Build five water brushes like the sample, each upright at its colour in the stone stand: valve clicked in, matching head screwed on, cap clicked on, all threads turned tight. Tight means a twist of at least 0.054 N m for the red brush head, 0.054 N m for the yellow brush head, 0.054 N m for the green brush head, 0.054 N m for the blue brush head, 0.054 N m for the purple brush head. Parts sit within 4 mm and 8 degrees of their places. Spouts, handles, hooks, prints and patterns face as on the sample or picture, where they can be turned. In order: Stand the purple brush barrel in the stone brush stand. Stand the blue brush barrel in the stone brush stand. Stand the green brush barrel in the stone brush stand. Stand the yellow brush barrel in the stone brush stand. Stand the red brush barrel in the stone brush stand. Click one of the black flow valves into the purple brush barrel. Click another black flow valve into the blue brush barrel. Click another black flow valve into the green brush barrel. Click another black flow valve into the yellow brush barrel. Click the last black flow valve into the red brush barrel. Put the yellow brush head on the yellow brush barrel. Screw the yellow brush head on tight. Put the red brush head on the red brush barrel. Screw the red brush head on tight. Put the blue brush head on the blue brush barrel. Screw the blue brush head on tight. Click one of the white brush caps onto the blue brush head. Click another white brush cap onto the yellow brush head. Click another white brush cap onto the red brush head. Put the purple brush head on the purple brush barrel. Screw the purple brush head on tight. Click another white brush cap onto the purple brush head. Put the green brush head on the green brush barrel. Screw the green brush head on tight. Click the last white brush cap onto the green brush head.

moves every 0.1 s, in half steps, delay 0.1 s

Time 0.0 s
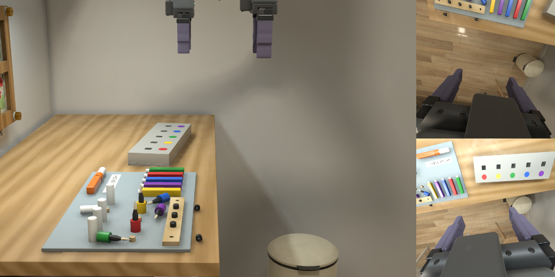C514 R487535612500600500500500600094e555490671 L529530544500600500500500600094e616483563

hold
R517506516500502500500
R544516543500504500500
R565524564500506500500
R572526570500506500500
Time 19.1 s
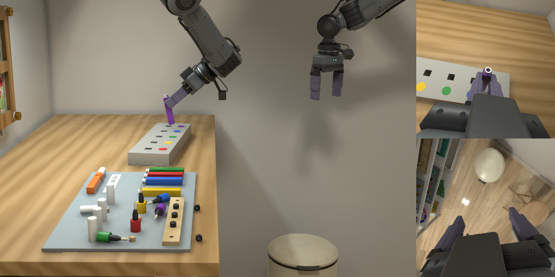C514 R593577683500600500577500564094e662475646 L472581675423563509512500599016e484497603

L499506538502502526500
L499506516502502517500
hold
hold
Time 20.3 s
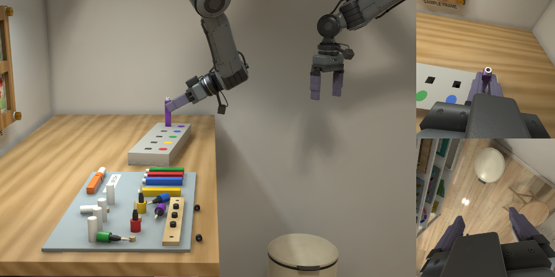C514 R593577683500600500577500564094e662475646 L471586683414549511512500599016e502499617

L500530500e527502509
L502524499e517500507
L500512500
L500504500
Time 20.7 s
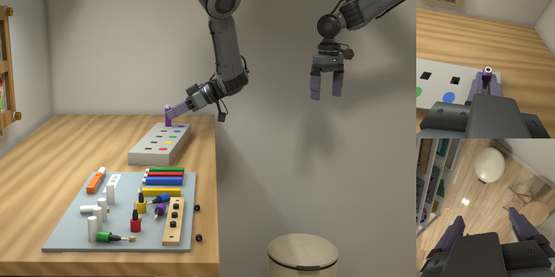C514 R593577683500600500577500564094e662475646 L471591682414549511512500599016e508500619

L500502500
hold
L500500500
hold
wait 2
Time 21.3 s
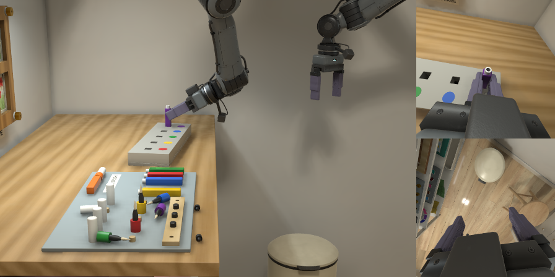C514 R593577683500600500577500564094e662475646 L471591682414549511512500599016e508500619

hold
L500500500500500500513
hold
hold
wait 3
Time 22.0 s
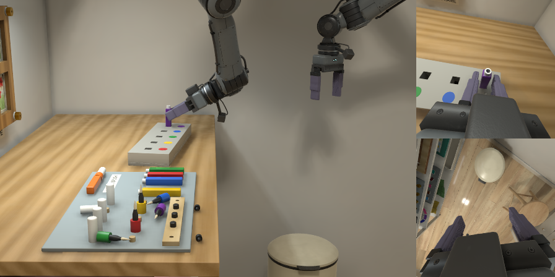C514 R593577683500600500577500564094e662475646 L471591682414549511512500599029e508500619

L500490500
L500468500
L498452501
L497448499
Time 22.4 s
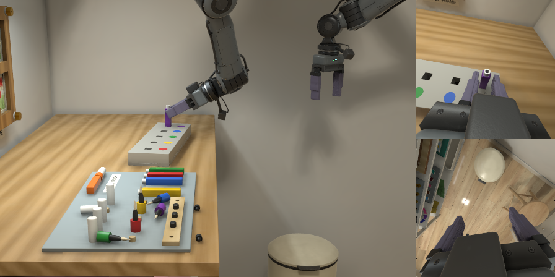C514 R594577683500600500577500564094e662475646 L471589683414549511512500599029e504499618

L500454491499500494500
L500464473496498479500
L500474451495496469500
L499482428495496464500
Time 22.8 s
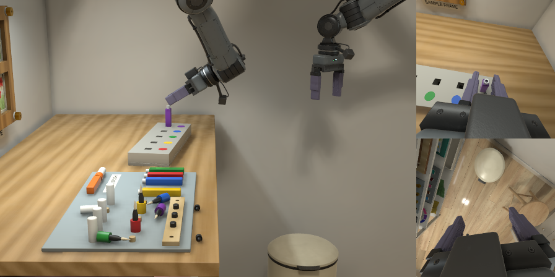C514 R594577683500600500577500564094e662475646 L471578680418556510512500599029e489496613

L501492410495498464500
L499502397497498463500
L500506394497496463500
L500508399496496466500
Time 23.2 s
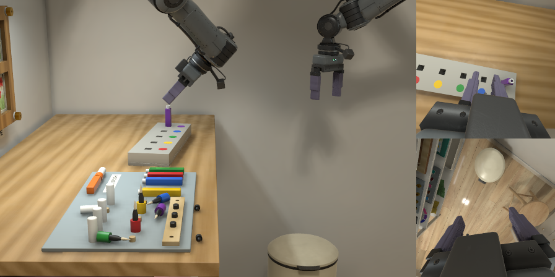C514 R593577683500600500577500564094e662475646 L471576661436577507510500600029e476496588

L499508406498498470500e546504353
L498508413498498474500e563500369
L495508420499498476500
L499510424500498478500
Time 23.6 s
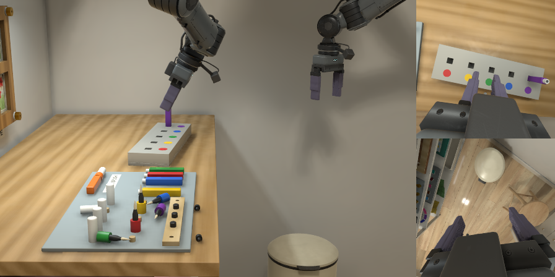C514 R593577683500600500577500564094e662475646 L471577640456590503508500600029e486498556

L498510422498498479500
L496510421498498479500
L497510419499496476500
L496512414498496474500
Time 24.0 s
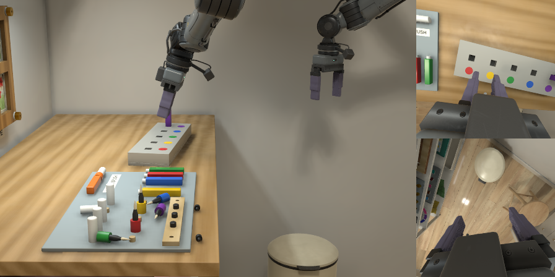C514 R593577683500600500577500564094e662475646 L471579624473596502507500600029e512498540

L496514408498498474500
L494516404498498474500
L495516399497496472500
L498518395495496469500
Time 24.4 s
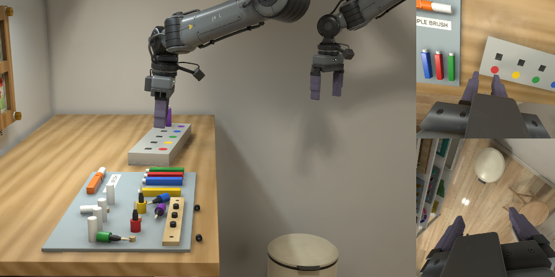C514 R593577683500600500577500564094e662475646 L471583604493600501505499600029e542501551

L499520397496498466500
L499522397498498465500
L500524399497496463500
L499526406497496463500
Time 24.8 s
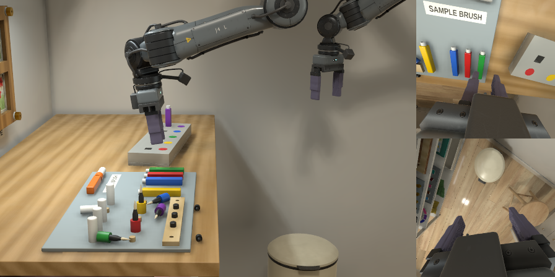C514 R593577683500600500577500564094e662475646 L472587581518598500503500600029e542507578

L494526418497498463500
L494524440499498467500
L492520463498498474500
L496514484498498483500
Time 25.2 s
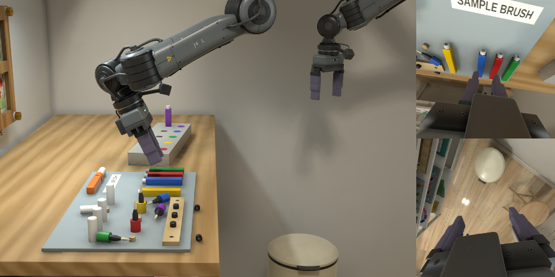C514 R593577683500600500577500564094e662475646 L473594563544590500501499600029e524509578

hold
hold
hold
L499500498
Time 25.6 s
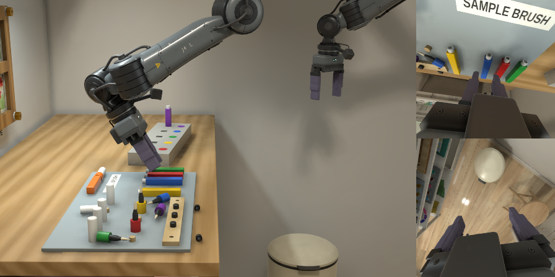C514 R593577683500600500577500564094e662475646 L472595562551586500500500600029e518509576

hold
L500506500
L497526499e485496474
L499540498501502502500e479494464
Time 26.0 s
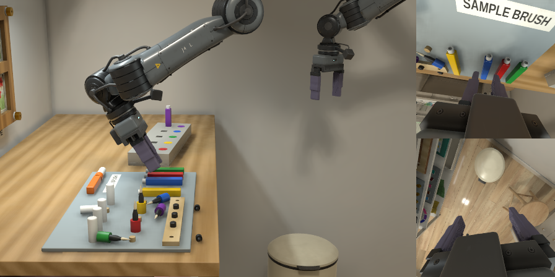C514 R593577683500600500577500564094e662475646 L472597561550586500500500600029e518509575

L499534498
L502524499
L500516500
L499508498
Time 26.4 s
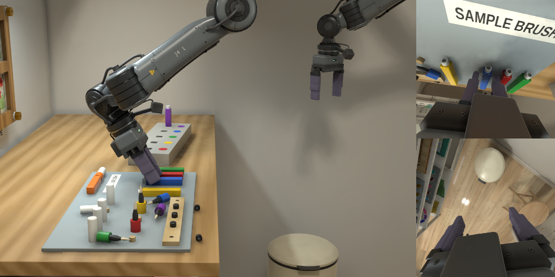C514 R593577683500600500577500564094e662475646 L472603561550587500501500600029e515508569

L500504500
hold
hold
L500498500500500500482
L500500500
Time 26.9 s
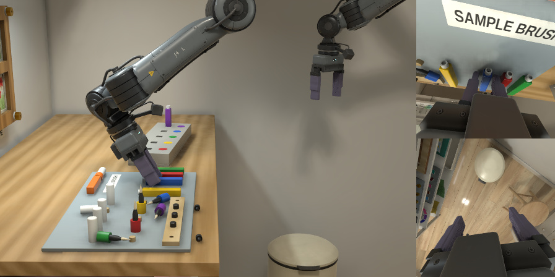C514 R593577683500600500577500564094e662475646 L472605561550587500501500600029e514508568

hold
hold
hold
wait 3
L500484500
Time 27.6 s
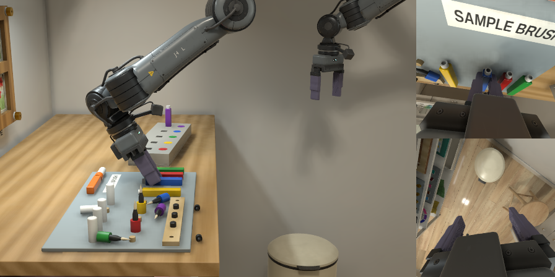C514 R593577683500600500577500564094e662475646 L472605561550587500501500600016e514508568

L499468503499500503500
L498460514499500512500
L498456526498502523500
L498458544500502531500
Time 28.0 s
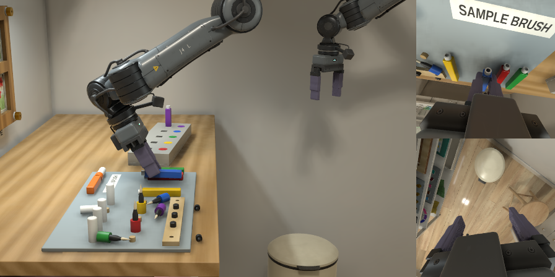C514 R593577683500600500577500564094e662475646 L472599562546589499501500600016e519509573

L498464562500502536500
L494470577500504536500
L494474584502504535500
L493476591503502537500
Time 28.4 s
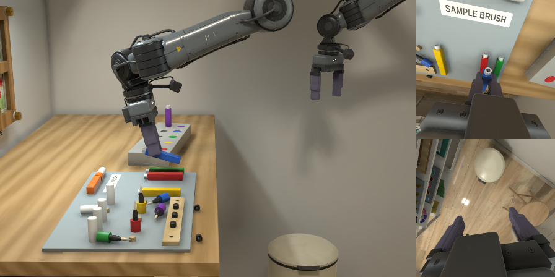C514 R593577683500600500577500564094e662475646 L471590575522598498503501600016e538507575

L495480595503502537500
L498484598505504536500
L498486598504504534500
L501488594503504532500
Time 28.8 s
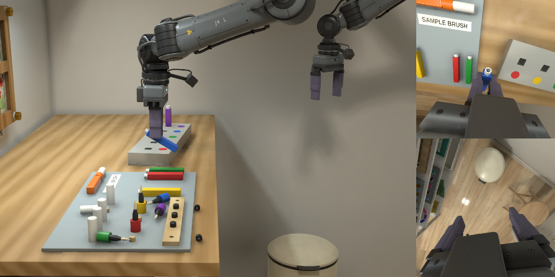C514 R593577683500600500577500564094e662475646 L469585595495600499505501600016e544501553

L502490591505504531500
L501492585504502529500e387496477
L499494581502502530500e404512522
L501494585502502530500e413522554
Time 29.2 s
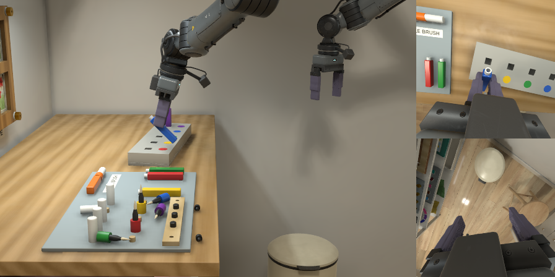C514 R593577683500600500577500564094e662475646 L469583616472596502507500600016e521498538

L500494588501502533500e417528583
L496494594502502535500e436532607
L497494596502502535500e470532621
L499496595503502537500
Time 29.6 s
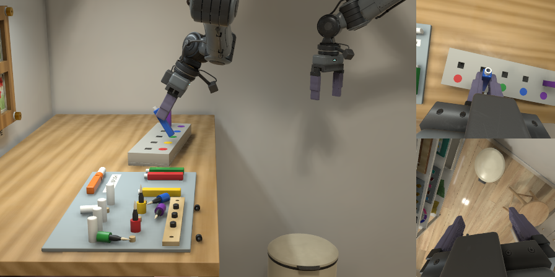C514 R593577683500600500577500564094e662475646 L469582635449586505509500600016e504503555

L501496589503502537500
L500498583505502536500
L500502574504502534500
L501504563504502534500
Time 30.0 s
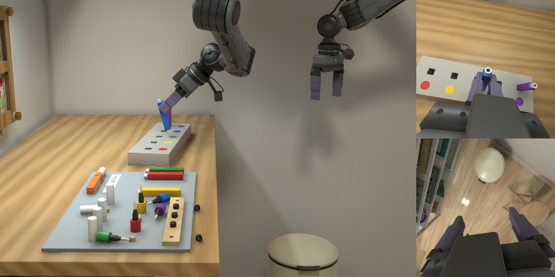C514 R593577683500600500577500564094e662475646 L469581655428569508511500599016e508508581

L499506541504502529500
L499508521502502521500
L498506505501502511500
hold
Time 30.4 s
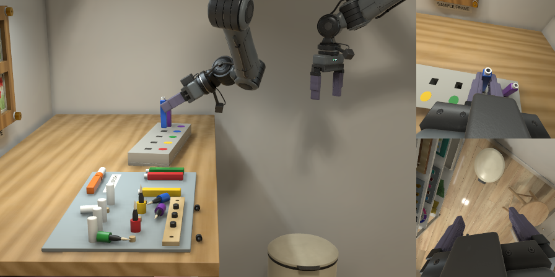C514 R593577683500600500577500564094e662475646 L468582665414551510512500599016e516508598

hold
L502502499
hold
L500502500
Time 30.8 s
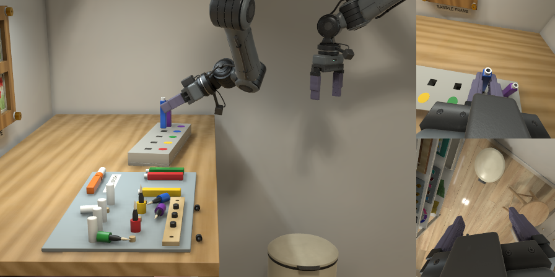C514 R593577683500600500577500564094e662475646 L468582665414550511513500599016e517507598

L500506500
L503512501
L503516501
L500520500
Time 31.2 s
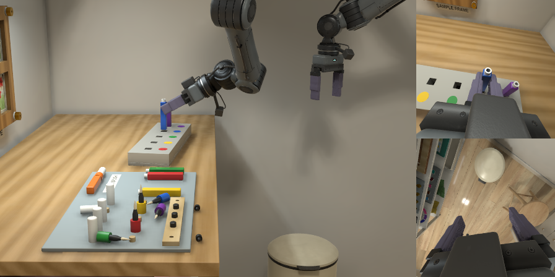C514 R593577683500600500577500564094e662475646 L469584666414550511513500599016e517507599

L500526500
L500530500
L500528500
L500520500
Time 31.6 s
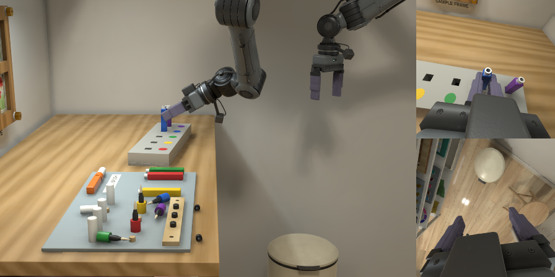C514 R593577683500600500577500564094e662475646 L469588666414550511512500599016e520506603

L500510500
hold
hold
L500500500
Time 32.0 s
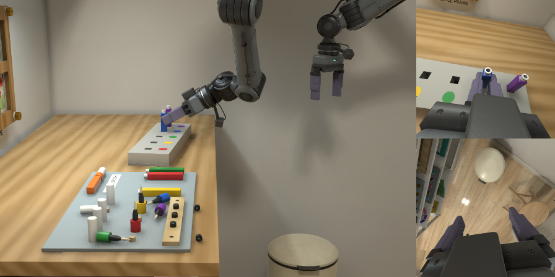C514 R593577683500600500577500564094e662475646 L469591666414549511512500599016e522505606

hold
hold
hold
L500500500500500500513
hold
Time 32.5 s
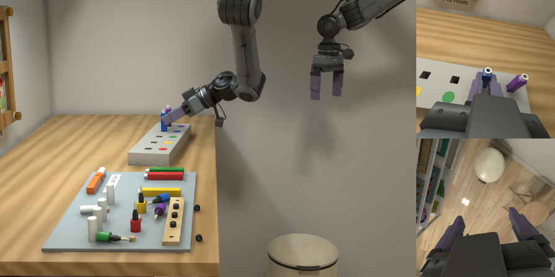C514 R593577683500600500577500564094e662475646 L469591666414550511513500599016e521506606

hold
hold
L500498500
L500482500
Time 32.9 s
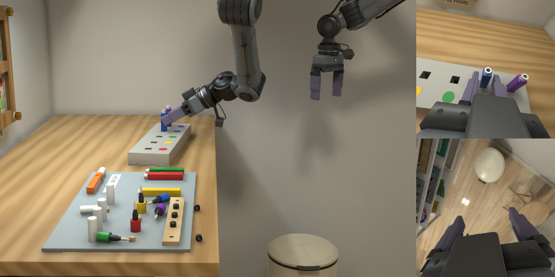C514 R593577683500600500577500564094e662475646 L469591666414550511513500599029e521506606

L500462500
L499450498
L500448500
L500464500499512498500e482508448
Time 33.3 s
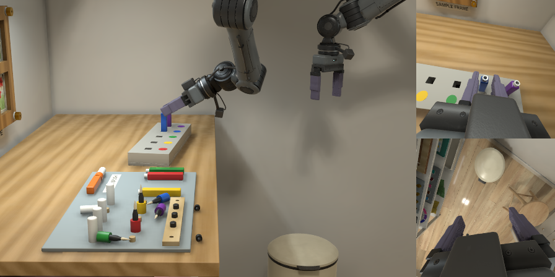C514 R593577683500600500577500564094e662475646 L469584666414550511513500599029e518507599

L499480498498526496500
L499490489497532495500
L501494488498536492500
L503496485498538492500
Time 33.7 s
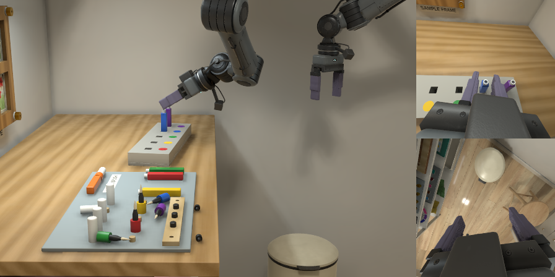C514 R593577683500600500577500564094e662475646 L469579665420554526531501595029e511509585

L502498479497538495500
L502498474497538495500
L502498472496536493500
L502500470496536493500e435460430
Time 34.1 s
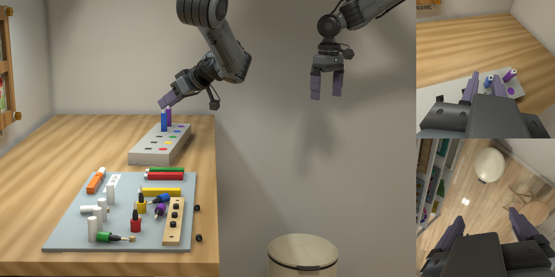C514 R593577683500600500577500564094e662475646 L470578660433558546557501582029e499505566

L504502469495538494500e435454439
L503502467495538494500e441452442
L504504464495536494500e446450447
L503504462495536496500
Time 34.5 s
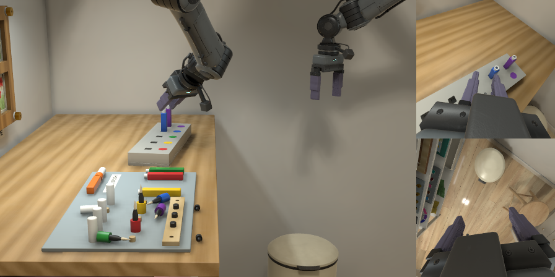C514 R593577683500600500577500564094e662475646 L471578652451563560577501563029e485495551

L501504462494536496500
L502504461493538495500
L502504461494538496500
L503504458494536496500
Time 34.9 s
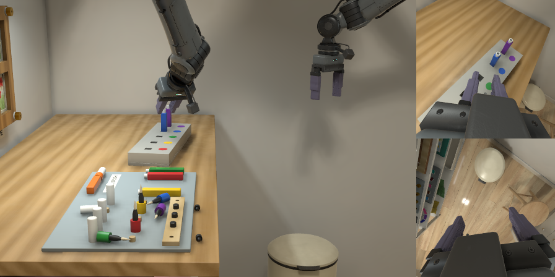C514 R593577683500600500577500564094e662475646 L471579644471567568592501539029e475484542

L505506457494536496500
L503506458492536497500
L502506456493538499500
L504506455493538499500
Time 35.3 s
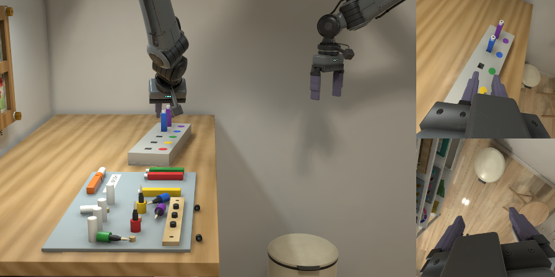C514 R593577683500600500577500564094e662475646 L472580634491572569599500513029e468474537

L503508453491536500500
L502506456491536500500
L504506455493536499500
L503508453494536501500
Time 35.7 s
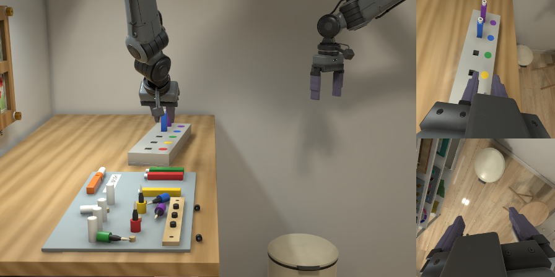C514 R593577683500600500577500564094e662475646 L473581624510576565599500484029e464467536

L500510453492538502500
L500508453492538502500
L501508454493536504500e482484509
L503510453493536504500
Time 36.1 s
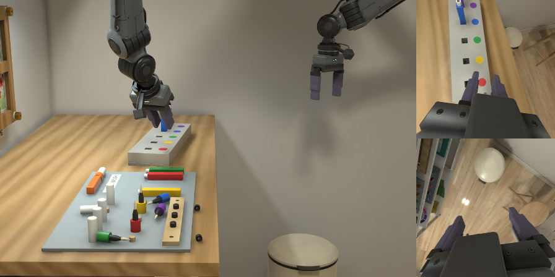C514 R593577683500600500577500564094e662475646 L473583615524579557592500461029e461463536

L501510454493536504500
L500510453493536504500
L500512453493536504500
L500512455494538505500
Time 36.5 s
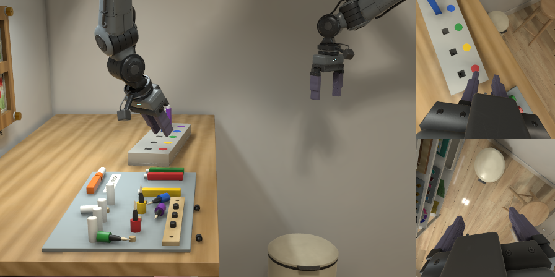C514 R593577683500600500577500564094e662475646 L473586603537583543575500434029e458461538

L499512458496538505500
L500512457496536505500
L500512460495536507500
L498512461495536507500
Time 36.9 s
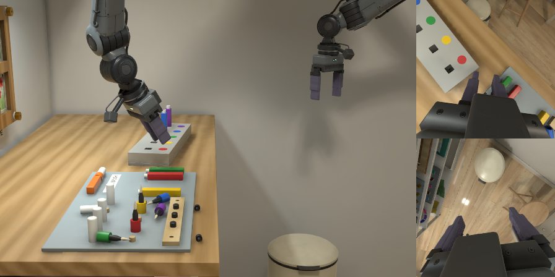C514 R593577683500600500577500564094e662475646 L474588593543586528554500416029e456461541

L498514461496536506500
L498516465497536508500
L499516467497536508500
L497516472497536508500
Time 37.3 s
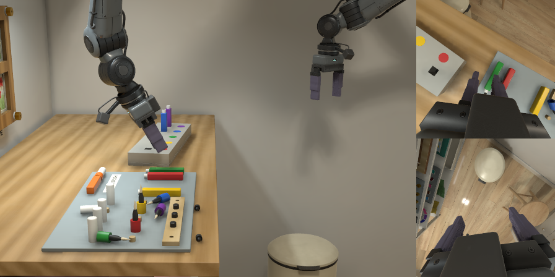C514 R593577683500600500577500564094e662475646 L473591586544588515532501405029e454462544

L498518474497536508500
L499518485498532505500
L498514492500524504500e492506524
L500508496499514503500
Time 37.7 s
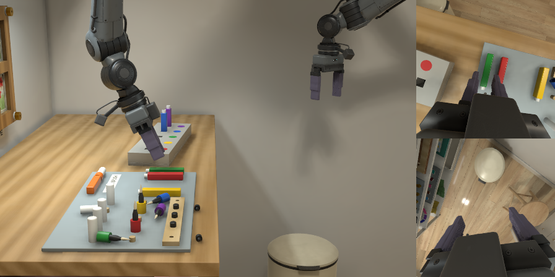C514 R593577683500600500577500564094e662475646 L473595581541591502504500400029e453464548

hold
hold
L500500500500500500500
L500502500
L500518500
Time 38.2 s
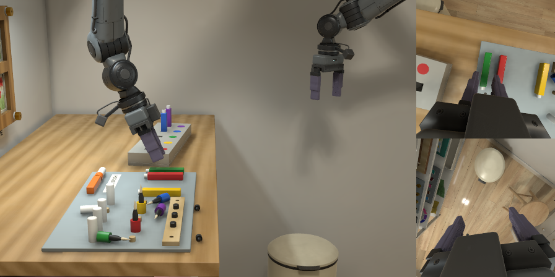C514 R593577683500600500577500564094e662475646 L472596580541591500499500400029e452464551

L501536502500498500500
L501536502
L500528500
L499518498
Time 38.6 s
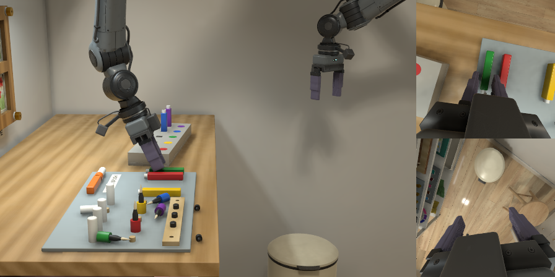C514 R593577683500600500577500564094e662475646 L473603580541591500500500400029e454468554

L500512500
hold
hold
L500500500500500500482
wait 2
